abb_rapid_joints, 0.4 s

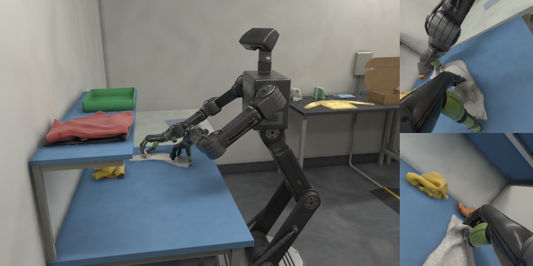R joints 44 39 -71 83 -20 -37 88, 635 -201 854, 53 3 -85, 84 7 53, 0, tips 16 43 122, 22 59 126, 3 58 125, -12 57 122, -28 59 109. L joints 55 15 -87 95 35 -53 35, 422 -100 836, 1 -2 -100, -61 79 -2, 96, tips 15 13 123, 21 -105 125, 4 -106 125, -13 -107 122, -28 -105 102. Torso joints 476. Base. Camera 446 1651 1574, -6 -95 -31, -100 7 -1
T_ROB_R: MoveAbsJ [44.1,39.1,-70.9,83.0,-19.5,-36.8,88.1], vmax, fine, tool0;
T_ROB_R: g_MoveTo 0.4;
T_ROB_R: Set_thumb [15.7,43.1,122.3];
T_ROB_R: Set_index [21.9,58.9,125.8];
T_ROB_R: Set_middle [3.5,58.1,124.9];
T_ROB_R: Set_ring [-12.4,56.6,121.6];
T_ROB_R: Set_little [-28.0,58.6,108.9];
T_ROB_L: MoveAbsJ [55.3,14.8,-86.9,94.6,35.1,-53.5,35.1], vmax, fine, tool0;
T_ROB_L: g_MoveTo 96.0;
T_ROB_L: Set_thumb [15.1,12.8,122.8];
T_ROB_L: Set_index [21.0,-104.9,124.5];
T_ROB_L: Set_middle [4.0,-106.0,125.5];
T_ROB_L: Set_ring [-12.8,-106.9,121.8];
T_ROB_L: Set_little [-28.4,-104.5,102.1];
Set_torso [476.4];
Set_base [0.0,0.0,0.0];

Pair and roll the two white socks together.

T_ROB_R: MoveAbsJ [52.2,39.4,-78.1,81.9,-1.1,-38.4,79.0], vmax, fine, tool0;
T_ROB_R: g_MoveTo 25.1;
T_ROB_R: Set_thumb [15.2,25.5,123.9];
T_ROB_R: Set_index [21.1,68.0,124.9];
T_ROB_R: Set_middle [3.9,67.4,124.8];
T_ROB_R: Set_ring [-12.4,67.6,121.7];
T_ROB_R: Set_little [-27.4,70.3,109.0];
T_ROB_L: MoveAbsJ [55.4,14.8,-87.0,94.6,35.2,-53.6,35.1], vmax, fine, tool0;
T_ROB_L: g_MoveTo 95.9;
T_ROB_L: Set_thumb [15.2,13.2,122.8];
T_ROB_L: Set_index [21.1,-106.8,124.0];
T_ROB_L: Set_middle [4.0,-106.0,124.5];
T_ROB_L: Set_ring [-12.7,-106.8,121.8];
T_ROB_L: Set_little [-28.2,-104.4,102.4];
